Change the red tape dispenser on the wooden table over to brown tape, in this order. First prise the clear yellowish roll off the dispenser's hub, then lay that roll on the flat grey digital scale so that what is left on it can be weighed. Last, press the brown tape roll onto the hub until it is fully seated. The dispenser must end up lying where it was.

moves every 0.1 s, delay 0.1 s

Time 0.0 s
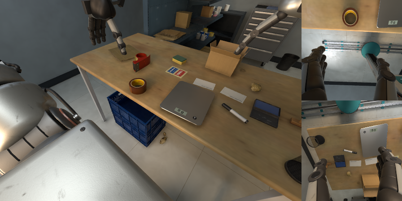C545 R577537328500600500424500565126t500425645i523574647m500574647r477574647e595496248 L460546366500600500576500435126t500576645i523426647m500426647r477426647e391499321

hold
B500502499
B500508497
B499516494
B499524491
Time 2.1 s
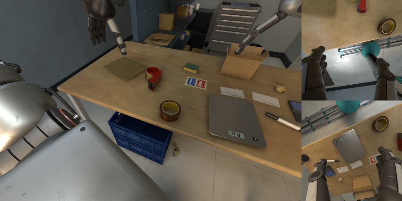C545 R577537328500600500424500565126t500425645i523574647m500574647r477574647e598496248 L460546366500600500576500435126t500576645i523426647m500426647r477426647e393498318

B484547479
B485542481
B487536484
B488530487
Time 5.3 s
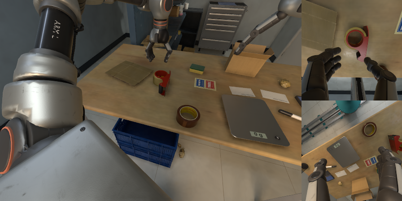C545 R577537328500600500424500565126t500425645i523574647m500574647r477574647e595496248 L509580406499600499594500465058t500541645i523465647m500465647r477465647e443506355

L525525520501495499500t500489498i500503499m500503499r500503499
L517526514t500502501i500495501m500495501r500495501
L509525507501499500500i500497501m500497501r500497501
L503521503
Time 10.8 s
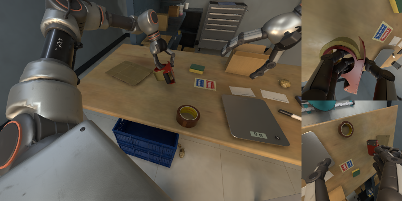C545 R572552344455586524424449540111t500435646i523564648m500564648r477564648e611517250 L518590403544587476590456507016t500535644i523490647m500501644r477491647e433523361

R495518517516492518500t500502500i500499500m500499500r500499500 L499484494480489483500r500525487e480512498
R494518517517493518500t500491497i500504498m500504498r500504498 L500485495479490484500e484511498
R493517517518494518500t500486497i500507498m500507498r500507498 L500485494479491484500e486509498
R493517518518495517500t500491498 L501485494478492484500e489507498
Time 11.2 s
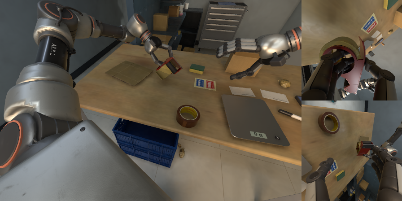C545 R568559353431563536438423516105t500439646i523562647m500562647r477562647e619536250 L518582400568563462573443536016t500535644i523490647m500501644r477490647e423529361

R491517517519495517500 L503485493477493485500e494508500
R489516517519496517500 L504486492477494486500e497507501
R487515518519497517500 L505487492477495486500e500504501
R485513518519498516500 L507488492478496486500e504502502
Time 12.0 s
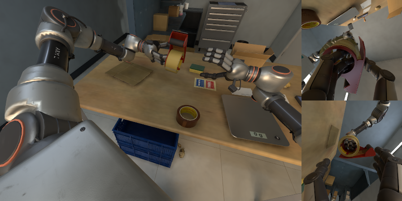C545 R556569368411505546477409466113t500433645i523565647m500565647r477565647e609579258 L523570393587506451546455577016t500535644i523490647m500501644r477490647e422533361

R479500510 L505491494
R484499507
R492500504 L500499500
R497500502 L500499500499501499500
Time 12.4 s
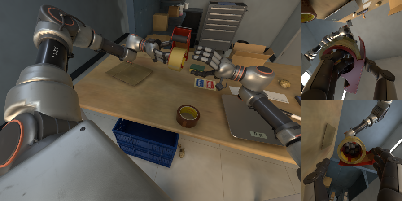C545 R547569373411500546480409463113t500433645i523565647m500565647r477565647e602581263 L526566391588502452544458579016t500535644i523490647m500501644r477490647e421532361

L500499500
L500500500500500500500
hold
hold
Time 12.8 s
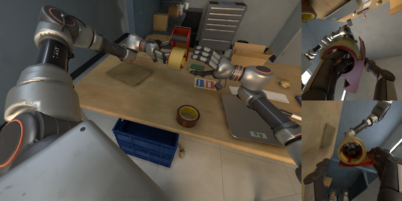C545 R546569373411500546480409463113t500433645i523565647m500565647r477565647e601581263 L526566391587501451545458579016t500535644i523490647m500501644r477490647e422532361

R494500504
R487500509
R480500512501499500500
R477500512t500504500i500498500m500498500r500498500
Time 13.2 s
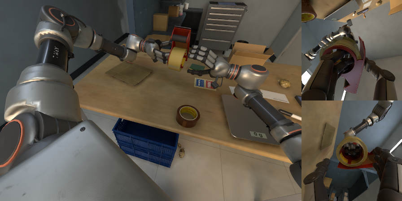C545 R542569376411500546480409463113t500433645i523565647m500565647r477565647e598580265 L526566391587501451545458579016t500535644i523490647m500501644r477490647e422532361

R477500511t500506500i500496500m500496500r500495500
R480500510i500496500m500496500
R484500508i500496500m500496500r500496500
R488500506i500496500m500496500r500495500
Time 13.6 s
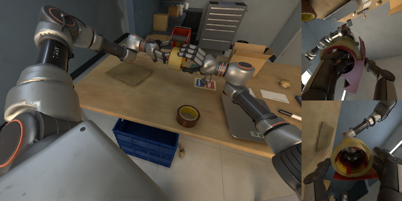C545 R534569380411500545481410462105t500438645i523561647m500561647r477561647e590579271 L526566391587501451545458579016t500535644i523490647m500501644r477490647e422532361

R494500503t500501500i500496500m500495500
Rt500502500i500495500m500495500r500495500
Rt500503500i500495500m500495500r500495500
R500500500t500503500i500495500m500501500r500495500 Lt500460484r500526486
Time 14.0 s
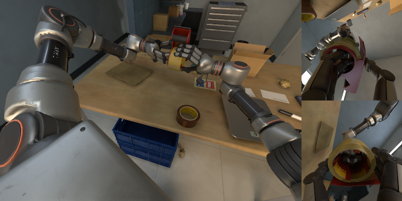C545 R530569382411500545481410462099t500440645i523556647m500557647r477555647e587579272 L526566391587501451545458579016t500535644i523490647m500501644r477490647e422532361

Rt500503500i500495500r500495500
Rt500499500i500495500r500495500
Rt500507500i500496500m500495500r500496500
Rt500525500i500488500m500486501r500488500
Rt500541495i500480499m500478500r500480499
Rt500545493i500476499m500475500r500476499
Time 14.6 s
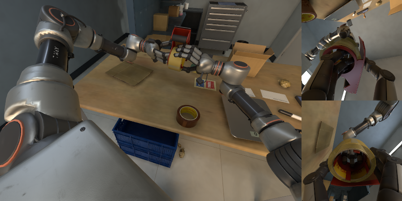C545 R530569382411500545481410462096t500443645i523552646m500557646r477551646e587579272 L526566391587501451545458579016t500535644i523490647m500501644r477490647e422532361

Rt500546491i500473498m500473499r500474498
Rm500472499
Rt500545492r500473498
hold
R501499499 L500499500
R503499498
R506500496
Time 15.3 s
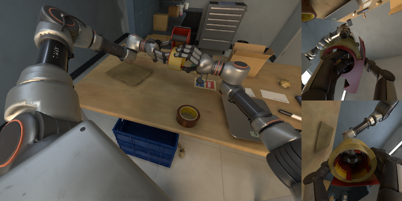C545 R530569382411500545481410462093t500446645i523552646m500556646r477551646e587579272 L526566391587501451545458579016t500535644i523490647m500501644r477490647e422532361

R509500495
R510500495
R506500497
hold
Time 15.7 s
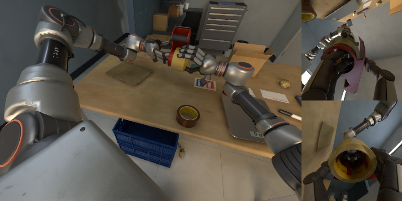C545 R534569380411500546481410462093t500446645i523552646m500556646r477551646e589579271 L526566391587501451545458579016t500535644i523490647m500501644r477490647e422532361

hold
hold
R508500495
R518500490
R527500486
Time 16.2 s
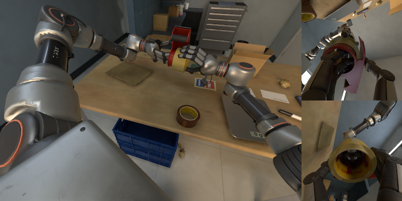C545 R534569380411500545481410462093t500446645i523552646m500556646r477551646e591579270 L526566391587501451545458579016t500535644i523490647m500501644r477490647e422532361

R532500483
R538500480499500499500
R542499479498500497500
R545499478495499491500
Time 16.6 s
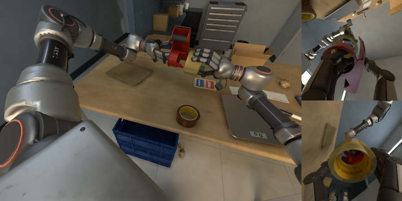C545 R549570372411501546480409463093t500446645i523552646m500556646r477551646e602581262 L526566391587501451545458579016t500535644i523490647m500501644r477490647e422532361

R545501479491499484500
R542502481489499479500
R539503483488499476500
R537504485487500476500
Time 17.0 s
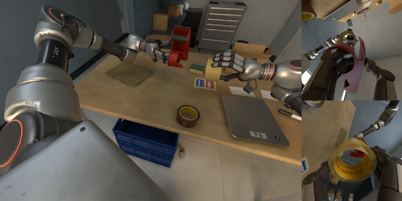C545 R566571364413520545464411471093t500446645i523552646m500556646r477551646e615569255 L526566391587501451545458579016t500535644i523490647m500501644r477490647e421532361

R537505486487500476500
R537507486487500475500
R537508487487500475500
R536508487487500476500
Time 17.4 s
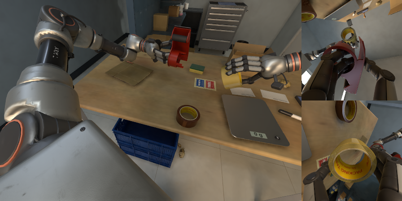C545 R586575357430562536431428489093t500446645i523552646m500556646r477551646e619552253 L526566391587501451545458579016t500535644i523490647m500501644r477490647e422532361

R536509488487500476500
R535512488487500475500 Li500523488r500527485
R534514489487501475500
R533517489487501475500
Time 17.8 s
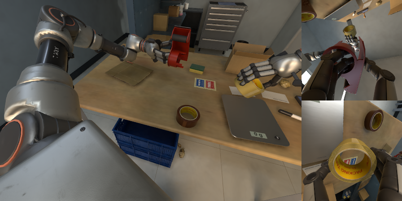C545 R603580351458588522410457500093t500446645i523552646m500556646r477551646e614540256 L526566391587501451545458579016t500535644i523490647m500501644r477490647e422532361

R531521490487500476500
R525529492489500479500
R519536494492500483500
R510537497495500490500
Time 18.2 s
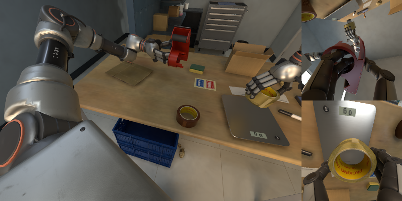C545 R617590346490599505401490506093t500446645i523552646m500556646r477551646e608537261 L526566391587501451545458579016t500535644i523490647m500501644r477490647e422532361

R503533499498500495500
R499526500
R499518500
R499510500
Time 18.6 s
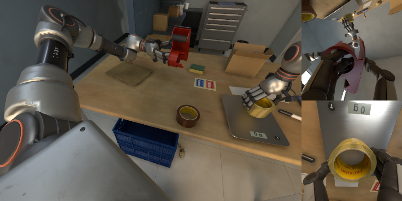C545 R620605345500600500400500507093t500446645i523552646m500556646r477551646e608542262 L526566391587501451545458579016t500535644i523490647m500501644r477490647e422532361

hold
hold
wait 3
R500498500
hold
